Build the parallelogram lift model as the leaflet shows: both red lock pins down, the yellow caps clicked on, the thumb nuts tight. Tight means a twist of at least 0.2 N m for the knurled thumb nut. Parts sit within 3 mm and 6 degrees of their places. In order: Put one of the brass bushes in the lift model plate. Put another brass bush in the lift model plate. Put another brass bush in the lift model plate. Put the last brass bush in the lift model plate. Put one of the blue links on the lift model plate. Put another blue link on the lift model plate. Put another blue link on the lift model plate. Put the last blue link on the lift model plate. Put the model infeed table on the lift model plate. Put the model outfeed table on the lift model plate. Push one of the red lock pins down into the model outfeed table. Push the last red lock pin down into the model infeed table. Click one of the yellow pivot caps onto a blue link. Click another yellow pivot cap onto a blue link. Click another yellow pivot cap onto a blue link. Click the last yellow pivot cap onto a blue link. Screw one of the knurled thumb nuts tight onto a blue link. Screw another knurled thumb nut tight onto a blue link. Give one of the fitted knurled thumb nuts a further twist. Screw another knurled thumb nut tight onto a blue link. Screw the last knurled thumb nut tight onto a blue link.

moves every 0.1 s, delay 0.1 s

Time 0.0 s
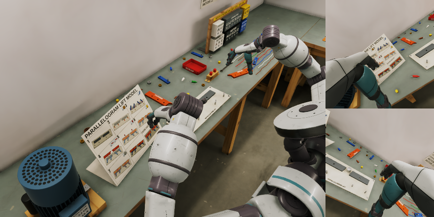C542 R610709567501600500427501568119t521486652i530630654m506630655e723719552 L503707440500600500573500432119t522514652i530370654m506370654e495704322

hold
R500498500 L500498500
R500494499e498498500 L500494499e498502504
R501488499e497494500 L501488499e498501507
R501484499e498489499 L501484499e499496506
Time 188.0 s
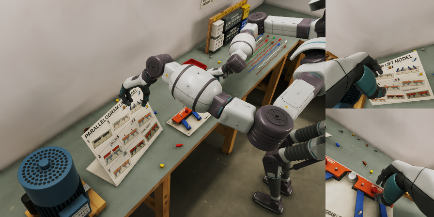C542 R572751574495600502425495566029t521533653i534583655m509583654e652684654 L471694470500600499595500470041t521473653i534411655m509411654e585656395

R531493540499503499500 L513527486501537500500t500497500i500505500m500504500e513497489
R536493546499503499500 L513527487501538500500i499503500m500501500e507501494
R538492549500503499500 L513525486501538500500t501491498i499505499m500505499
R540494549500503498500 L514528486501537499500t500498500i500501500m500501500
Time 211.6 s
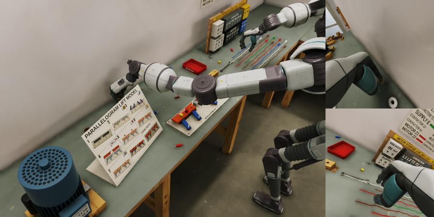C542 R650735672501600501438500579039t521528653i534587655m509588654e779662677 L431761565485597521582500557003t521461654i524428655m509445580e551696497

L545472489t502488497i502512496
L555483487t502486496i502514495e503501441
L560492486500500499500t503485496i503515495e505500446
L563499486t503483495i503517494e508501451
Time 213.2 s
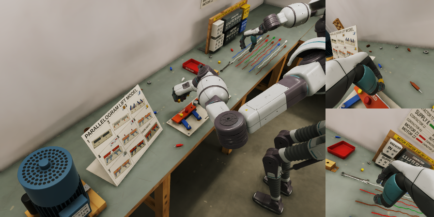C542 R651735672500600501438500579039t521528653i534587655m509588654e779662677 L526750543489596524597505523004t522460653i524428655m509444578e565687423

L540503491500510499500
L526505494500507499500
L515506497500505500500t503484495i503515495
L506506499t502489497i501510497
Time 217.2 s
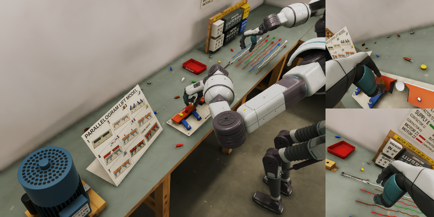C542 R651735672501600501438500579039t521528653i534587655m509588654e779662677 L542754540499600501600500508013t521465653i523418655m509445593e564689426

Lt500495500i501505500
L500500500t500495500i501505500
Lt500495500i501505500
Lt500495500i500504500
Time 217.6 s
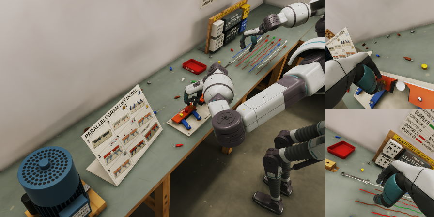C542 R651735672501600501438500579039t521528653i534587655m509588654e779662677 L542753539500600500600500508003t521458654i524424655m509445593e564689427

Lt500495500i500504500
Lt500495500i500505500
Lt500495500i501505500
Li501505500
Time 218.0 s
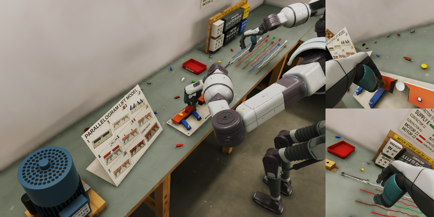C542 R651735672501600501438500579039t521528653i534587655m509588654e779662677 L542754540500600500600500508000t522452654i524429655m509445593e564689427

Lt500499499
L500502500t501488496i502511496m500500498
L500505500t502474489i504525489m500501496
L500507500t503469487i505529486
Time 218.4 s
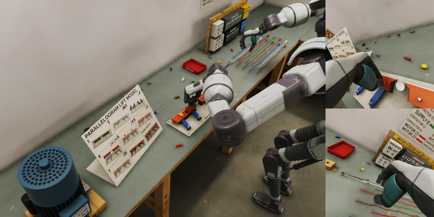C542 R651735672501600501438500579039t521528653i534587655m509588654e779662677 L542754540500600500600500508000t522450653i525433655m509445593e564689427

L500508500t504469486i505530485m500500496
L500511499t506460479i506539478m500500496
L500513499m500500496
L500515499499500499500t507460479m500500496
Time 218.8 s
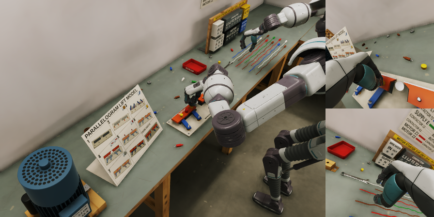C542 R651735672500600501438500579039t521528653i534587655m509588654e779662677 L542755540499600501600501508000t520447653i525435654m509446587e564690427

L500516499m500500496
Lm500500496
Lm500500496
Lm500499497
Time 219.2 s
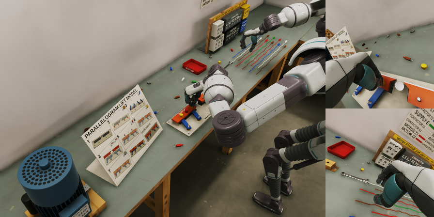C542 R651735672500600501438499579039t521528653i534587655m509588654e779662677 L542755540499600501600501508000t519447653i525435655m509446582e564690427

Lm500499498
R497500499t500504500i500497500m500498500 L500514499i508538478m500499499
R491501495t500502500i500499500m500499500 L500507499t506470486i505529485m500500502
R482503488500499499500t501507499i500497499m500498499 L499498498t504489496i502512495m500501508
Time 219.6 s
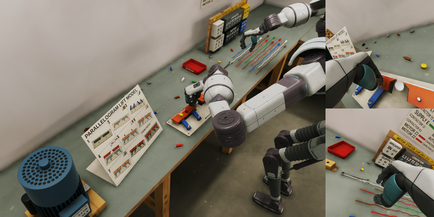C542 R651735672500600501438499579038t521529653i534587655m509587654e779662677 L542755540499600500600501508000t519447653i525435655m509445579e564690427

R471504479500498499500t500502500i500498500m500499500e462501514 L497490496t502506500i499496500m500500510
R464505471500498500500t500501500e449502516 L492482492t501511500i498491500
R458505465500498500500t500506499i499496500m500497500e439502517 L483476485t501513500i498488500m500500507
R453507461500497500500t500499500i500499500m500499500 L474473476500501500500t501513501i498487501
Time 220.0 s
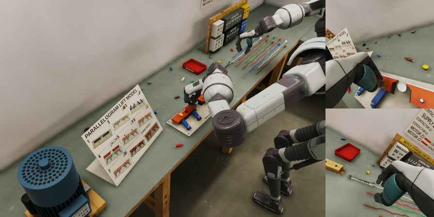C542 R642736665501600501437500578031t521533653i534584655m509586654e765663682 L541752539500600500600500508000t520450653i525433654m509445588e564688425

R450507460501497500500t500499500m500498500 L466470469t500512500i498488500
R450508459501497500500 L461468465500501500500t500511500i499490500
R450506459e427508502 L459465464500501500500i499493500
R451507460500498500500e428506497 L459464463501502500500
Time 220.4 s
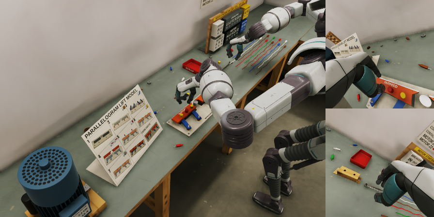C542 R620739647501600501434500575029t521533653i534583655m509583654e735667687 L527739527500600499600500507016t521467653i523417655m509446593e569677414

R451507460500497500500e430507492 L459465463
R451507460500497501500e433509488 L459466463500501500500
R450507460500497501500e435509484 L459466464500501500500
R450507460500497500500e437508481 L459466464
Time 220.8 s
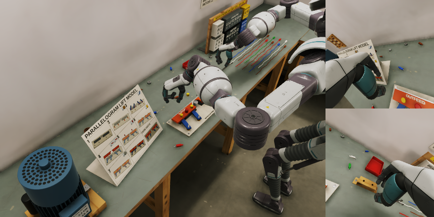C542 R599742630501600501431500572029t521533653i534583655m509583654e706670684 L510724512500600499600500505022t521471653i522413655m509446593e576665404

R450507460500497500500 L459465463501501501500
R452508459500497501500 L460467463
R451507460500497501500 L459465463500501501500
R451507460500497501500 L460465464500502501500
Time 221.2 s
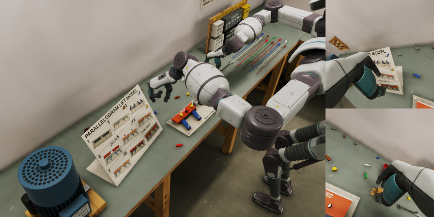C542 R578745614501600501428500570029t521533653i534583655m509583654e679673675 L493710496500600500600500503022t521471653i522413655m509446593e581659399

R450507460 L460466464
R451508460500498501500 L461468465
R452511461500497501500 L466472470
R455516464 L472477476
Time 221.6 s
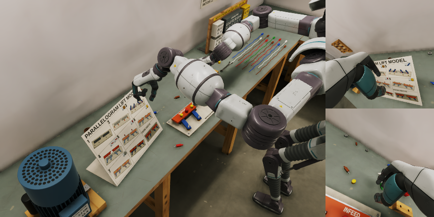C542 R560748599501600501426501568029t521533653i534583655m509583654e657677661 L479697484500600500600500501022t521471653i522413655m509446593e581658398

R463521471 L481484484
R473523479 L488490490
R486520490 L495495495
R496516497
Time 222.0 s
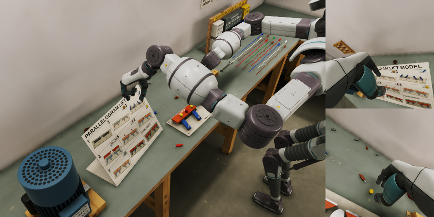C542 R542756584502600500425501566029t521533653i534583655m509583654e643682646 L468689474500600500600500502022t521471653i522413655m509446593e579659400

R500510501
R501506502500499501500
R500503502
hold
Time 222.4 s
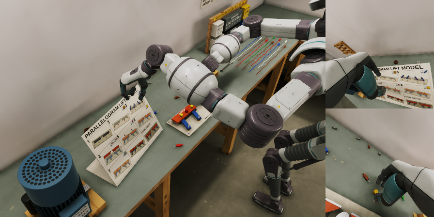C542 R540761583501600501424500565029t521533653i534583655m509583654e643684645 L467688474500600500600500502022t521471653i522413655m509446593e579659400

hold
L500500500500501500500
hold
hold
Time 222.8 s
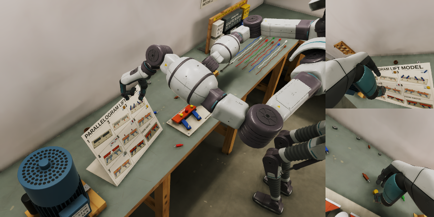C542 R540761583500600501424500565029t521533653i534583655m509583654e643685645 L467688474500600500600500501022t521471653i522413655m509446593e579659400

R500508500
R500515500
R500517500
R500513500
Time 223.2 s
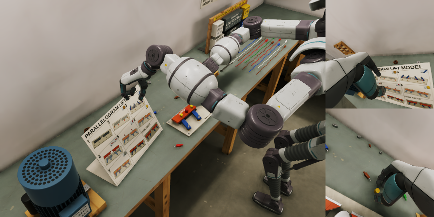C542 R540765583500600500424500565029t521533653i534583655m509583654e643686644 L467688474500600500600500501022t521471653i522413655m509446593e579659400

R500510500
R501507500
R500504500
hold
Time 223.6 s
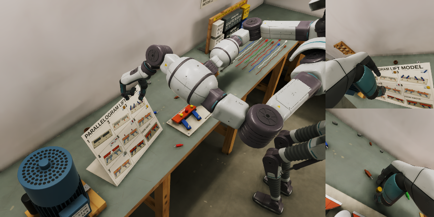C542 R540769583500600501424500565029t521533653i534583655m509583654e643688644 L467688474500600500600500501022t521471653i522413655m509446593e579659400

Rt500501500i500498500m500499500
Rt500504500i500495500m500496500
hold
Ri500494500m500496500
Rt500505500i500494500m500496500
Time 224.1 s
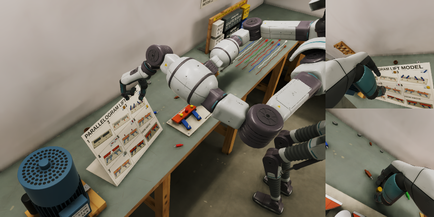C542 R540769583500600500424500565024t521535653i534579655m509579654e643688644 L467688473500600500600500501022t521471653i522413655m509446593e579659400

Ri500494500m500496500
Rt500504500i500494499m500496500
Rt500505500i500493499m500496500
Rt500505500i500494500m500496500
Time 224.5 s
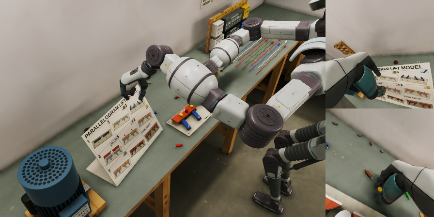C542 R540769583500600500424500565015t521538653i534572655m509575654e643688644 L467688474500600500600500501022t521471653i522413655m509446593e579659400

Rt500506500m500495500
Rt500502499i499495500m500495500
Rt501506498i499498499m500499499
Rt501513496i499496498m499497498
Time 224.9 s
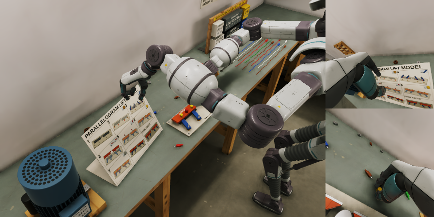C542 R540768583500600500424500565009t521539654i534567655m509571655e643688644 L467688473500600500600500501022t521471653i522413655m509446593e579659400

Rt502520494i498494497m499495497
Rt502520494i498493497m499493497
Ri498492497
Rt502517495m500492496
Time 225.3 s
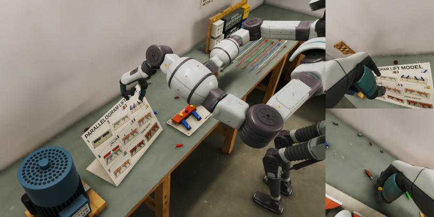C542 R540769583500600500424500565006t521542653i533567654m508571654e643688644 L467688473500600500600500501022t521471653i522413655m509446593e579659400

hold
hold
R500494501
R501484500
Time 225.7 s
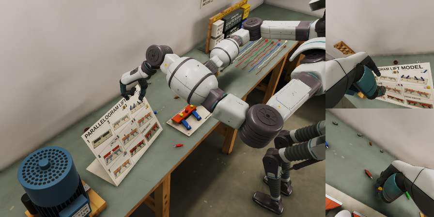C542 R540769583500600500424500565006t521543653i534567654m509571654e643688644 L467688474500600500600500501022t521471653i522413655m509446593e579659400

R503470497501500501500
R508462493
R515463485501500501500
R522471477501500501500
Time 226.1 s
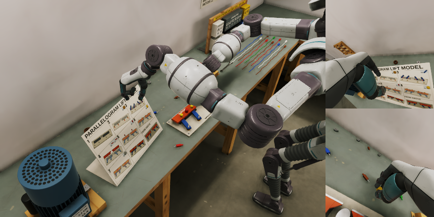C542 R542756581499600501424498565006t521543653i534567654m509571654e643683646 L467688474500600500600500501022t521471653i522413655m509446593e579659400

R530483469502500501500
R534493464502500501500
R533500466
R527503473501501500500
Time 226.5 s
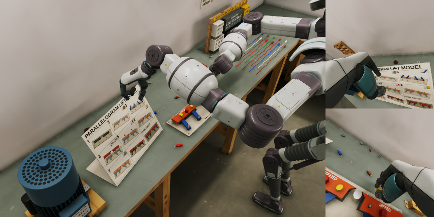C542 R555749568496600503424495565006t521543653i534567654m509571654e641679645 L467688474500600500600500501022t521471653i522413655m509446593e579659400

R517505483
R509507490500500500500e498509495
R503506496t500517495
R501505499
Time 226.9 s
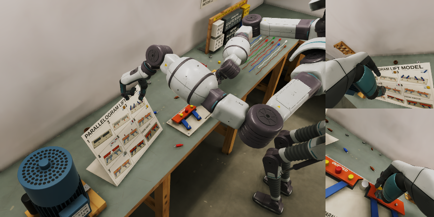C542 R561751562496600504425494565006t521543653i534567654m509571654e640682642 L467688473500600500600500501022t521471653i522413655m509446593e579659400

R500502500
hold
hold
hold
R500504500
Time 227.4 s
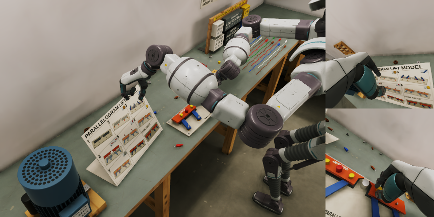C542 R561752561496600504425494565006t521543653i534567654m509572654e640683642 L467688474500600500600500501022t521471653i522413655m509446593e579659400

R500507500500500499500
R500507500
R500505500
R501505500
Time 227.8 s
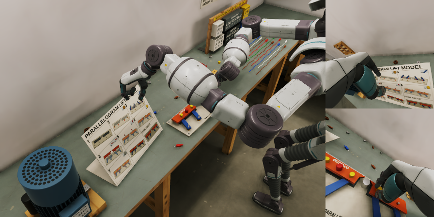C542 R561755562497600504425495565006t521543653i534567654m509572654e640684641 L467688474500600500600500501022t521471653i522413655m509446593e579659400

R501506500
R500506501
R500506500t501512496i499494497m500494497
R500504500t500504499i500498499m500498499
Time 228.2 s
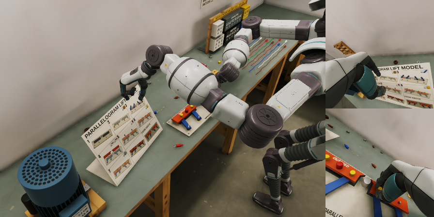C542 R561757562497600504425495565006t521543653i534567654m509572654e640685641 L467688474500600500600500501022t521471653i522413655m509446593e579659400

Rt500499500i500501500m500501500
hold
Rt500499500i499501500
Ri500501500m500501500
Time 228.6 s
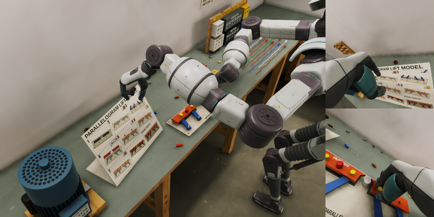C542 R561757562497600504425495565009t520541653i534568655m509574654e640685641 L467688474500600500600500501022t521471653i522413655m509446593e579659400

Rt500497500i500503500m500503500
Ri500503500
Ri500503500
Rt501500500m500500499
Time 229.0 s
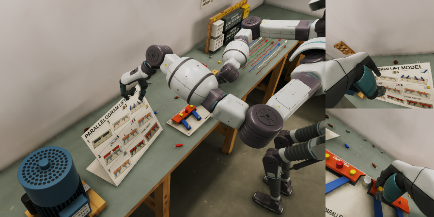C542 R561758562497600504425495565015t520538653i534571654m509576654e640686641 L467688474500600500600500501022t521471653i522413655m509446593e579659400

Rt500501500i500501500m500499500
Ri500499500
Rt500501500
Ri500502500
hold
R500499500i500504500
R500496500499500500500
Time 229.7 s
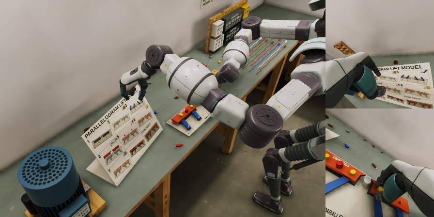C542 R561758562497600504425495565014t521539653i534573654m509575654e640686641 L467688474500600500600500501022t521471653i522413655m509446593e579659400

R500493501498500499500t501501500
R500491501498500498500
R501491501498500497500
R501494501498500497500
